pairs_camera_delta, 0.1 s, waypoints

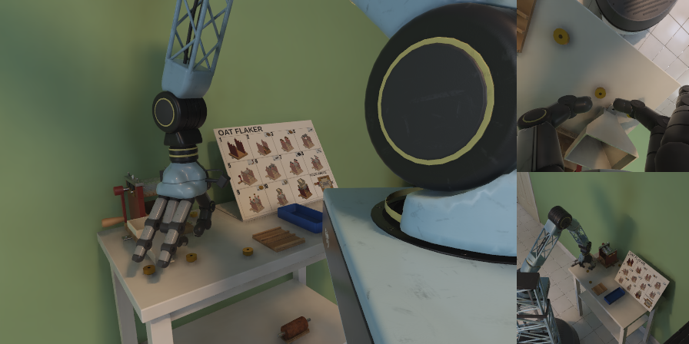R -148 147 736, 4 98 22, -42 21 -88, 32, tips 0 -29 158, 30 124 157, 0 27 160, -30 124 157. Base. Camera 1155, -4 -98 -22

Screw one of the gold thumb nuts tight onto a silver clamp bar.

position x=+0 y=+15 z=+4 rotation rx=-0.2 ry=-4.4 rz=-1.0 grip=+1 thumb thumb_x=+0 thumb_y=+0 thumb_z=+0 index index_x=+0 index_y=+0 index_z=+0 middle middle_x=+0 middle_y=+1 middle_z=+0 ring ring_x=+0 ring_y=+0 ring_z=+0 | base forward=+0 left=+0 turn_left=+0.0
